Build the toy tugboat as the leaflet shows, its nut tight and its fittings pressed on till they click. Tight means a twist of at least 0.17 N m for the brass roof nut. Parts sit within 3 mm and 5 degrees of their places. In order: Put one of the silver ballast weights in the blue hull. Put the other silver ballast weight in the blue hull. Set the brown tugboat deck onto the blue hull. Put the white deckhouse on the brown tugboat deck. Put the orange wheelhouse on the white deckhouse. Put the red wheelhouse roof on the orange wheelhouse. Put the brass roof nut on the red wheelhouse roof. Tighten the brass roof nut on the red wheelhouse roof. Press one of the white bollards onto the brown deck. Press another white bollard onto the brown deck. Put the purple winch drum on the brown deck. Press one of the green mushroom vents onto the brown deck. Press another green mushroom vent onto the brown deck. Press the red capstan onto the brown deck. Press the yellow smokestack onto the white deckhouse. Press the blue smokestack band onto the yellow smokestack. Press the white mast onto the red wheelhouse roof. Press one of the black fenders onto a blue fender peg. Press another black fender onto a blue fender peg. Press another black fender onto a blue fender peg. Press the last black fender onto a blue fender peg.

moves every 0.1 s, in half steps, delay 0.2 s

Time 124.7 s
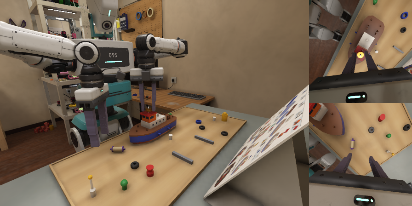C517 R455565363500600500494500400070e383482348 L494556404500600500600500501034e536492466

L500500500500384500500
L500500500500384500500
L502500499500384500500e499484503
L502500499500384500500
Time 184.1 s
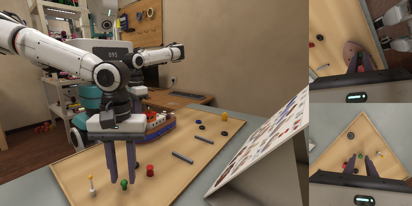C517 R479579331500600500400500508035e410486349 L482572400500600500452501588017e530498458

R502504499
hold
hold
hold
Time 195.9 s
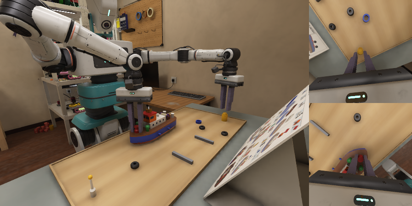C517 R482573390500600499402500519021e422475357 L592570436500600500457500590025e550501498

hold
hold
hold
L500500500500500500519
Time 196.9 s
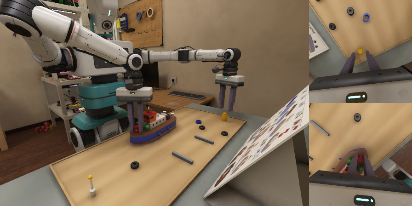C517 R482573390500600500402500519021e422475357 L592570436500600500457500590044e550501498

L500516500
L497532499
L500548500
L502554499e497516499
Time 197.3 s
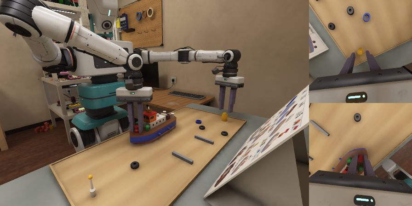C517 R482573390500600500402500519021e422475357 L592572436500600500457500590044e550502498

L500540500
L499518498
L499506498
hold
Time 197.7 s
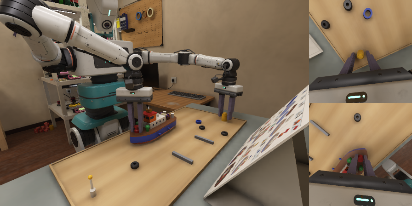C517 R482573390500600500402500519021e422474357 L592581436500600500457500590044e550505498

hold
R500502500500500500511 L500500500500500500460
L500500500500500500460
L500500500500500500460
hold
L500500500500500500462
hold
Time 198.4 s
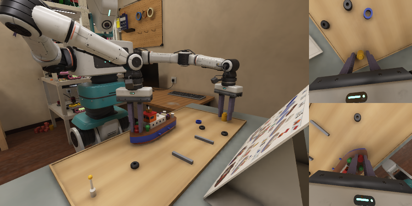C517 R482573390500600500402500519021e422474357 L592582436500600500457500590038e550505498

R499490498 L500490500
R499472498 L497470499
R494454480 L471456492
R483442450500502500500 L430454482
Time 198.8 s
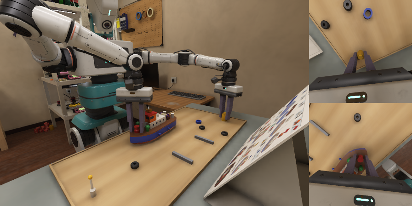C517 R482572390500600500402500519032e422474357 L592581436500600500457500590026e550505498

R473454422 L399462474500498500500
R466482400502504499500 L386470471
R463504391 L383476471501498502500
R461512390498504501500e442518483 L383478471
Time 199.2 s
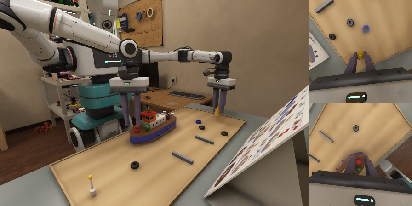C517 R478562379500600500402500520032e412471354 L579572433501600499457501590026e551500503

R461510390498504501500e452514489 L381478470502498504500
R462508389 L381478471502496504500
R462510389498504501500 L381476470
R463512391 L381476470500498500500e491480457
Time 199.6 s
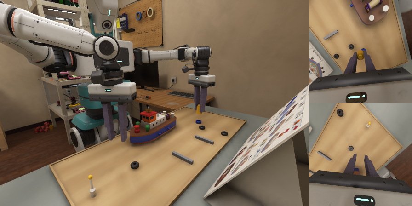C517 R470563355500600500403500523032e397476350 L553566426501600500455500589026e551498502

R469508410498502501500 L383478471e488476450
R478506437 L383478471499498503500
R488504464 L389480472
R497500486 L401484475501498502500
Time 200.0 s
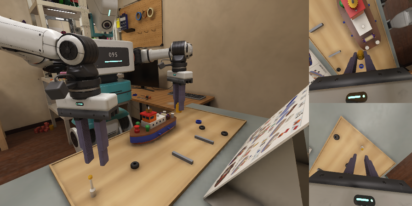C517 R462565332500600500403500525032e390480348 L526561420501600500454501589026e549494491

L430492482
L469506492
R501500502 L493512499
hold
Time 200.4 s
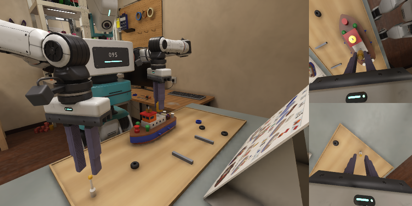C517 R460566327500600500403500525032e390481348 L505558415501600501452500588026e544491479

hold
hold
hold
L502506499
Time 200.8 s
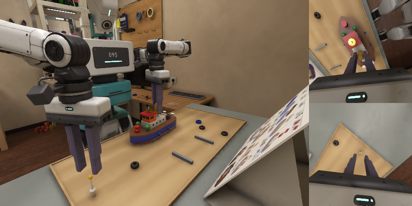C517 R460566327500600500403500525032e390481348 L504559415500600500452500588026e544492478

L504512498
L502518499
L500524500
L500534500
L500538500
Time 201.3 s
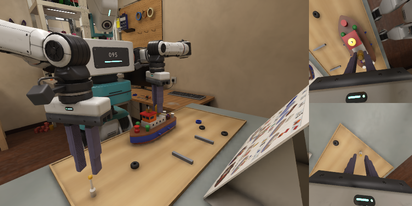C517 R460566327500600500403500525032e390481348 L504562414500600500452500588026e544493478

L500534500
L500532500
L500520500
L500506500
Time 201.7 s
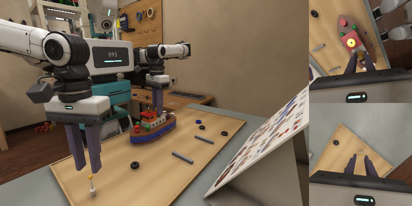C517 R460565328500600499403500525032e390481348 L504564414500600500452500588026e544495478

L500504500
L500502500
hold
hold
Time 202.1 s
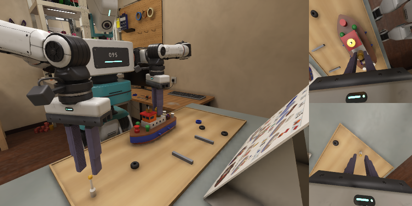C517 R460566327500600500403500525032e390481348 L504564414500600500452500588026e544495478

L500502500500500500520
hold
hold
hold
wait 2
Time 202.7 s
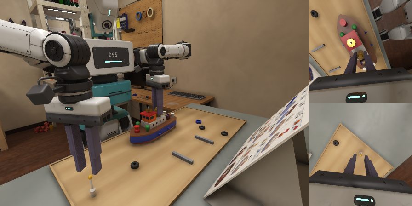C517 R460566327500600500403500525032e390481348 L504564414500600500452500588026e544495478

L500498500
L502482499
L507464501
L528450510
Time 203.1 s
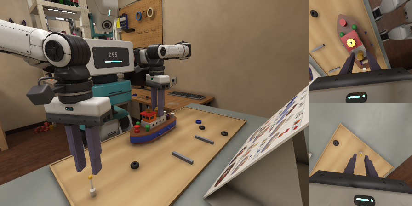C517 R460566327500600500403500525032e390481348 L504564414500600500452500588046e544495478

L553448520500502500500
L576484526
L592528529500502500500
L595552532500504500500
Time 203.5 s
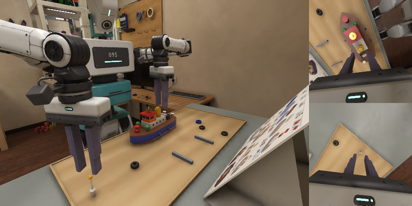C517 R460566327500600500403500525032e390481348 L510554417500600500453500588046e545491483

L594556533
L593554531502502499500e511520551
L594554530502504499500
L593554531
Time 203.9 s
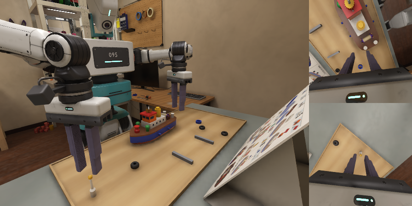C517 R460566327500600500403500525032e390481348 L531563423500600500455500589046e550497496

L585550530499502498500
L565536520
L542522512
L520512508
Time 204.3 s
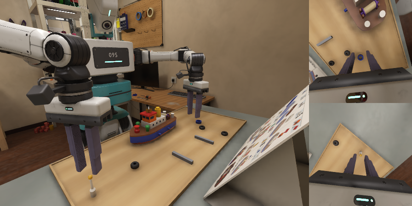C517 R460566327500600500403500525032e390481348 L552575430500600500457500590046e551501505

hold
hold
hold
hold
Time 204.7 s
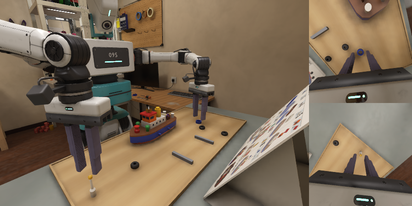C517 R460566327500600500403500525032e390481348 L557578432500600500457500590046e551503506

hold
L499516498
L501532497
L502532499
L500520500
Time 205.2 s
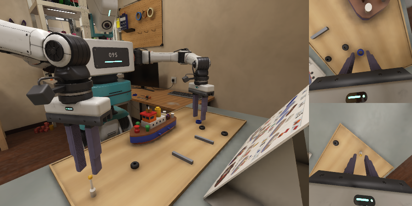C517 R460566327500600500403500525032e390481348 L557579432500600500457500590046e551503506

L498510501
hold
hold
hold
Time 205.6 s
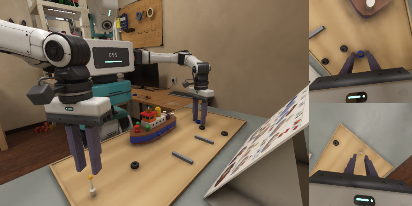C517 R460566327500600500403500525032e390481348 L557585432500600500457500590046e551506506

L500498500500500500460
L500498500500500500460
L500500500500500500460
L500500500500500500460
L500500500500500500490
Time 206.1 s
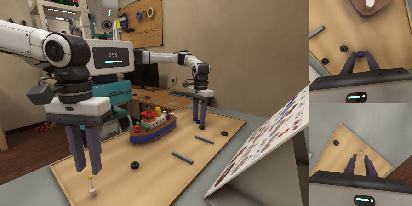C517 R460566327500600500403500525032e390481348 L557584432500600500457500590031e551506506

L500500500500500500490
L497492499500500500490
L492474497
L469456489
L434448478
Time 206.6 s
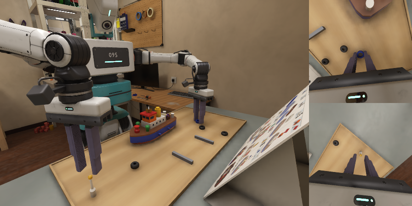C517 R460566327500600500403500525032e390481348 L557583432500600500457500590028e551505506

L410444470501498502500
L402440468501496502500e495468460
L402440468501496502500
L402440468500496500500
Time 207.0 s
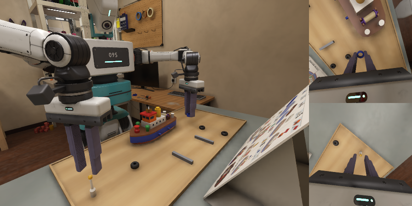C517 R460566327500600500403500525032e390481348 L544573427500600500456500590028e551501502

L401440466
L401440466501498502500
L408452471
L422470475501498502500
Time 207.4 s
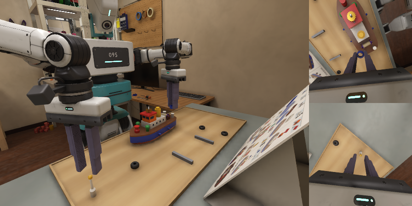C517 R460566327500600500403500525032e390481348 L519557419501600500454500589028e548494490

L445488481
L476506492
L496512497498500501500
hold
